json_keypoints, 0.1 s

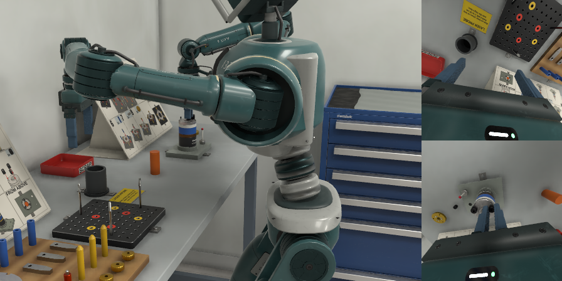R 280 -432 139, 1 0 -100, 12 99 0, 12. L 483 21 188, 0 0 -100, 0 100 0, 110. Base. Camera 28 1324 570, 10 -95 -28, -99 -10 1
{"right": {"points": [279.7, -432.2, 259.4, 278.4, -448.2, 139.4, 282.4, -416.0, 139.4]}, "left": {"points": [483.0, 21.2, 307.6, 482.9, 86.2, 187.6, 483.2, -43.8, 187.6]}, "base": [0.0, 0.0, 0.000]}

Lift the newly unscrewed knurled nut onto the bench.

{"right": {"points": [279.7, -432.2, 268.4, 279.1, -442.0, 148.4, 281.7, -422.2, 148.4]}}
